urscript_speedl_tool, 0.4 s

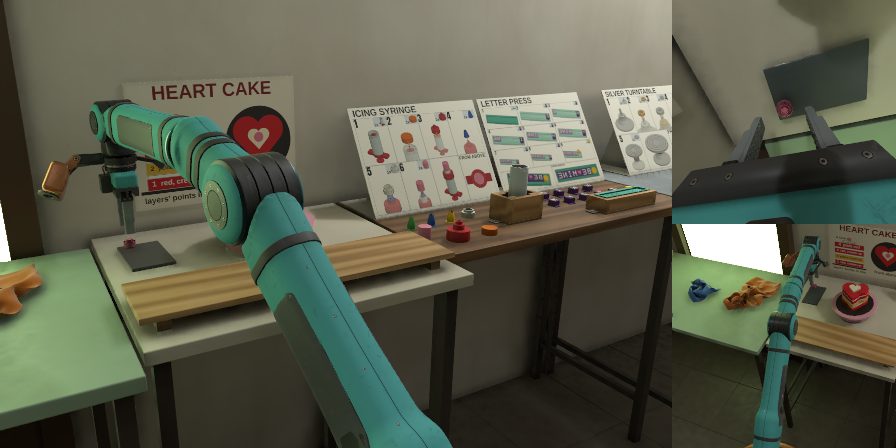R -456 398 1253, 0 100 0, 47 0 -88, 57. Camera 460, 0 30 95, 100 1 0

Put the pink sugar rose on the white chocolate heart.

speedl(in_tool([0.000, 0.001, 0.072, 0.00, 0.00, 0.00]), a=5)
rq_move(166)
